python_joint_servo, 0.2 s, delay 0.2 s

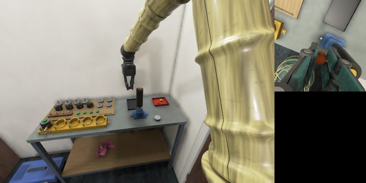R joints 153 6 1 97 -7 -56 10, 760 -265 270, 1 0 -100, -15 -99 0, 18. Torso joints 505. Head -25 31. Camera 132 -38 618, 78 -36 -51, -42 -91 0
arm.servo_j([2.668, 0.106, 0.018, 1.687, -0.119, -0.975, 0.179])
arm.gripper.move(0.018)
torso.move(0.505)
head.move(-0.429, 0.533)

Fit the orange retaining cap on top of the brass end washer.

arm.servo_j([2.719, 0.177, -0.038, 1.679, -0.168, -1.031, 0.125])
arm.gripper.move(0.010)
